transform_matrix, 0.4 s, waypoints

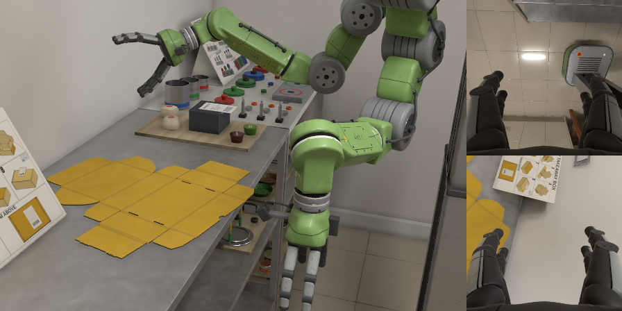R 729 18 338, 75 55 -38, 33 19 92, 126, tips 18 -74 147, 18 74 147, -18 74 147, -18 -74 147. L 173 474 120, 0 0 -100, 0 -100 0, 126, tips 18 74 147, 18 -74 147, -18 -74 147, -18 74 147. Base. Camera 47 1337 720, 27 -88 -39, -95 -30 3
right matrix: -0.577 0.334 0.745 0.729 0.816 0.194 0.545 0.018 0.037 0.922 -0.384 0.338; gripper: 0.126; thumb: 0.018 -0.074 0.147; index: 0.018 0.074 0.147; middle: -0.018 0.074 0.147; ring: -0.018 -0.074 0.147
left matrix: 1.000 0.000 -0.002 0.173 0.000 -1.000 -0.002 0.474 -0.002 0.002 -1.000 0.120; gripper: 0.126; thumb: 0.018 0.074 0.147; index: 0.018 -0.074 0.147; middle: -0.018 -0.074 0.147; ring: -0.018 0.074 0.147
base: 0.000 0.000 0.000

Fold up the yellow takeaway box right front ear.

right matrix: -0.584 0.329 0.742 0.726 0.811 0.240 0.533 0.010 -0.003 0.913 -0.407 0.338
left matrix: 1.000 0.000 -0.002 0.173 0.000 -1.000 -0.001 0.474 -0.002 0.001 -1.000 0.120
